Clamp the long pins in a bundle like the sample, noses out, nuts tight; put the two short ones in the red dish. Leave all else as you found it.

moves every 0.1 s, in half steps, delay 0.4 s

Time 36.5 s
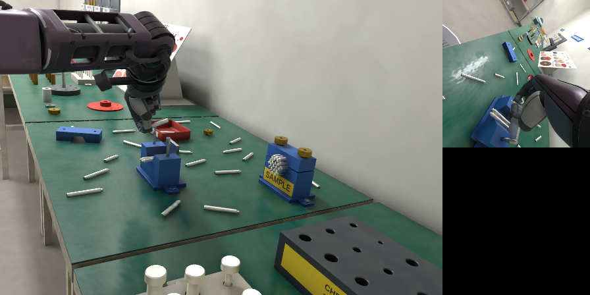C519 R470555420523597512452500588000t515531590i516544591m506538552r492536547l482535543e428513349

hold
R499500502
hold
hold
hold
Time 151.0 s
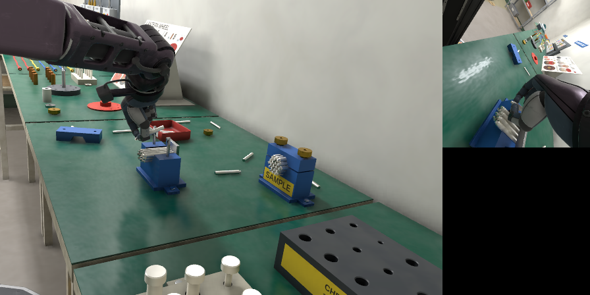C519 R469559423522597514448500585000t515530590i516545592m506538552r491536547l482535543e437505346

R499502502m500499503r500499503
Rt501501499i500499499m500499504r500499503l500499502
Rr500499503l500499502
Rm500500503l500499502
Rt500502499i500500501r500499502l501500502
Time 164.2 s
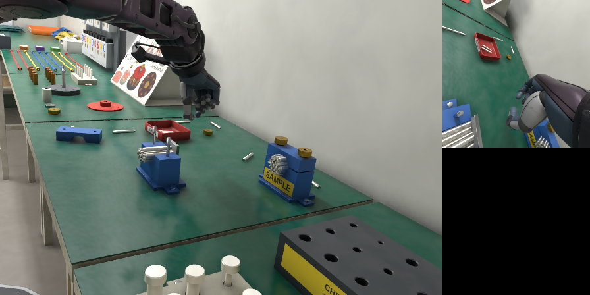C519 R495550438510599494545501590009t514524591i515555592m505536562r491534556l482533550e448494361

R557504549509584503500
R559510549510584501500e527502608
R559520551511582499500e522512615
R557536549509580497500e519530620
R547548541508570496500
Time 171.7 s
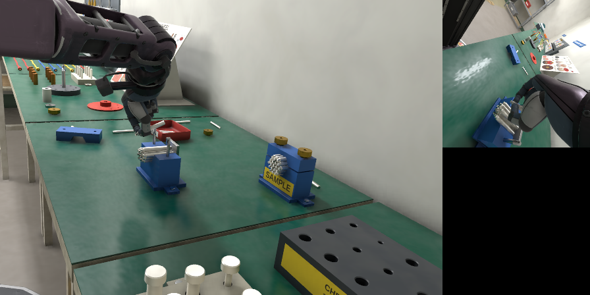C519 R470555420522597514449500586000t514530590i516544592m505537553r492534548l482533544e435506344

R501506503t500502500i501496497l500501500
R499502502t500501500m500499501r500500501l500500501
R499502502i501497498m500499502r500500502l501499502
Ri500498498m500499503r500499503l501499502
R499500502i500498499m500500503r500499503l501499502
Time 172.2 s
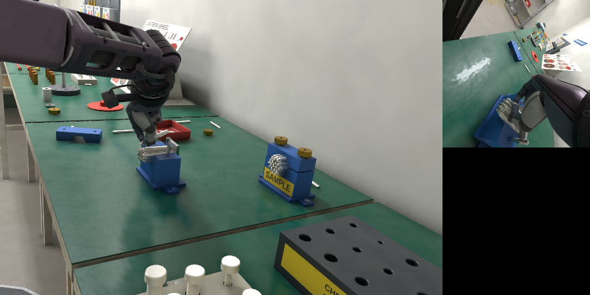C519 R472560422522597513449500586000t514530590i516544592m505538553r491536547l482535543e437507346

Rt501501499m500500503r500499503l500499502
Ri500499499m500500503l500499502
Rr500500502l500500502
Rt500501500i500499500m500500501r500500501l501500500
R499500502t499500500i500500501m500500498r500500499l500500499
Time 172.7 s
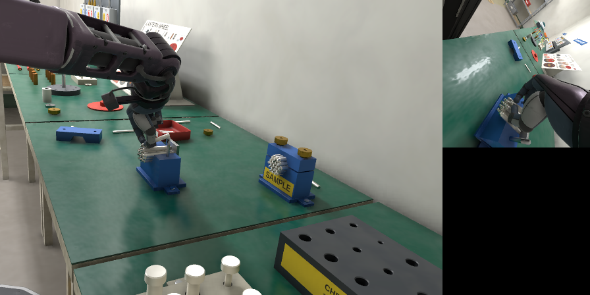C519 R472561422522597513449500586000t514528591i516545592m506537555r491535550l482534545e437507346

R499502502t499492501i498511500m500500501r500500501l501500500
Rt500495500i499511500m500500502r500500502l500500501
R496494501m500499503r500499502l501499502
R492484497m500500503r500500502l500499502
R481470494m500500503r500500502
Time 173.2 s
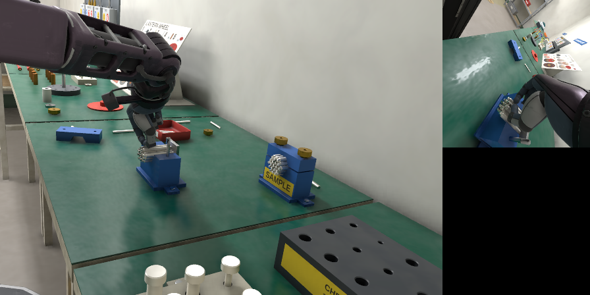C519 R472561422522597513449500586000t514529590i516544592m506537558r491534552l482533547e437507346

R463462490l500500501
R449466487l500500501
R441480487
R444494490
R460500495
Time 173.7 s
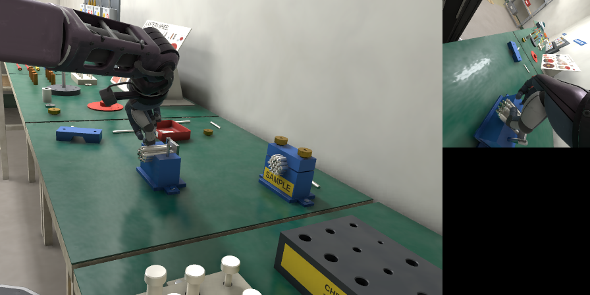C519 R471558421522597513449500586009t514524590i515555592m506536561r492534554l482532549e435507345

R475500498
hold
hold
hold
hold
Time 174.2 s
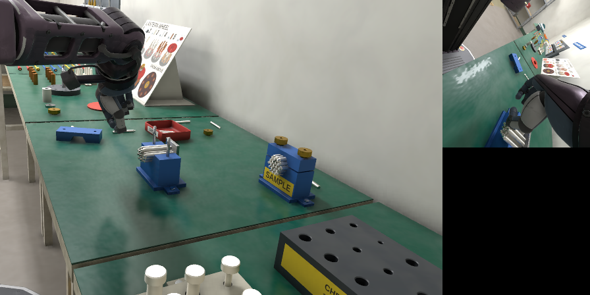C519 R458554418523596513449500586009t514524590i515555592m506537562r492534555l482532550e427509339

hold
hold
R501500503
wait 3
B500500501
B500505510
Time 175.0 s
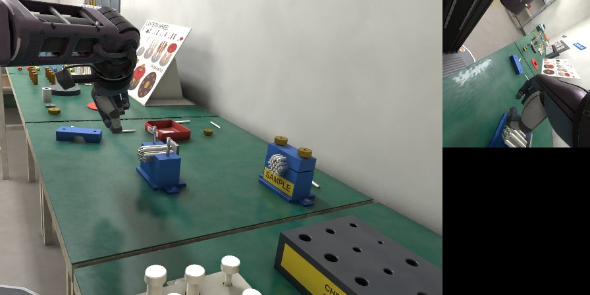C519 R457554418522597513449500586009t514524590i515555592m506537562r492534555l482532550e426509338

B499514527
B499524545
B498530556
B498532560
B497530557
R499500496 B498525547
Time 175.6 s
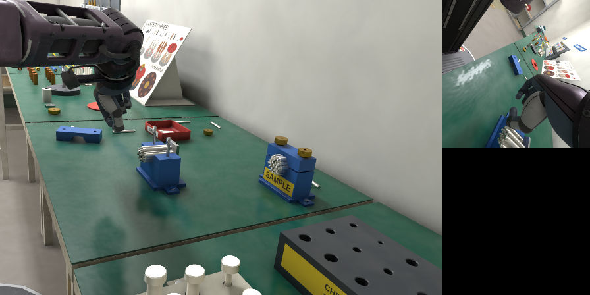C519 R457554423522597515446499584009t514524590i515555592m506537562r492534555l482532550e429509343

B499516531
hold
hold
hold
hold
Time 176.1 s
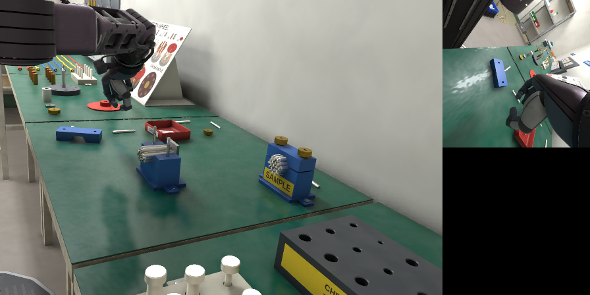C519 R450554459518597518430500572009t514524590i515555592m506537562r492534555l482532550e439509374

hold
hold
hold
R501500503
R509500511500506500500
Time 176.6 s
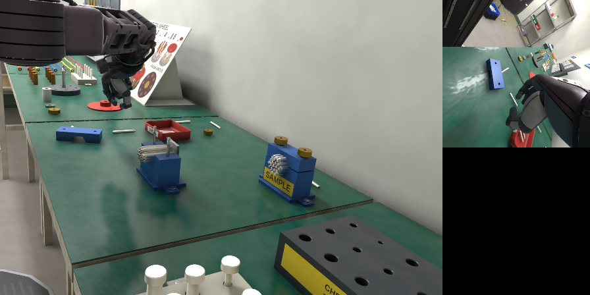C519 R449554461518597519429500570009t514524590i515555592m506537562r492534555l482532550e440509377

R520502523497512501500
R537506542497524503500
R552508558496536505500
R567510571495552509500
R575510578494566511500
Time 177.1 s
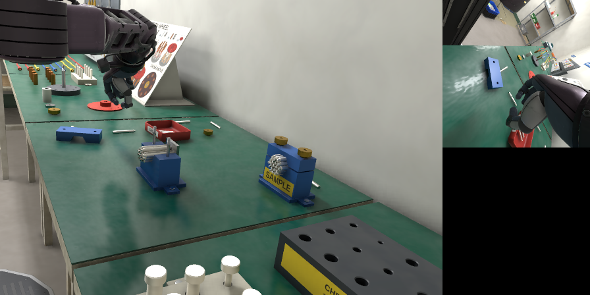C519 R451554463518597518431500572009t514524590i515555592m506537562r492534555l482532550e440509377

R577510579494574511500e541472573
R573508577496576511500e536468575
R572508575500576513500
R571508572502578513500
R571508570503580511500
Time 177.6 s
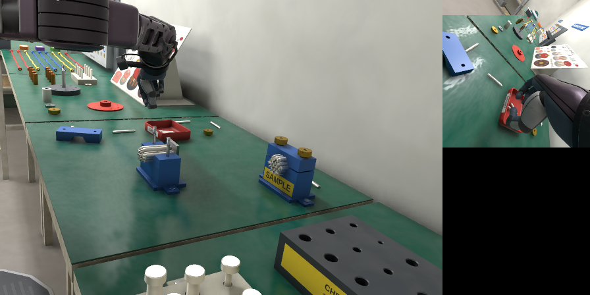C519 R466557478516599506465500594009t514524590i515555592m506537562r492534555l482532550e450505390

R571508570504580512500
R573508573507578511500e517490592
R574508574508576509500e513494599
R574508574508572507500e508504602
R573510573508566507500e503516604
